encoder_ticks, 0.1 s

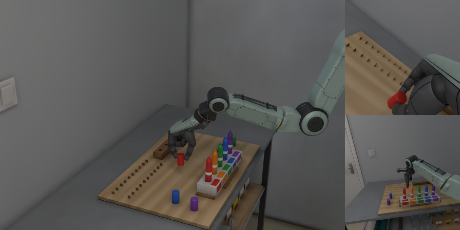R joints -41 16 94 -18 -77 28, 559 361 106, 0 0 -100, 98 20 0, 9, tips 19 36 148, 21 76 150, 8 52 83, -14 48 73. Torso joints 700. Base. Camera -293 1582 899, 54 -74 -39, -81 -59 0
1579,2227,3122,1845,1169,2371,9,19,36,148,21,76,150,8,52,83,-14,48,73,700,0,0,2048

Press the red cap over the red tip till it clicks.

1538,2209,3220,1828,1077,2379,0,20,47,145,23,66,147,8,52,79,-14,49,70,700,0,0,2048
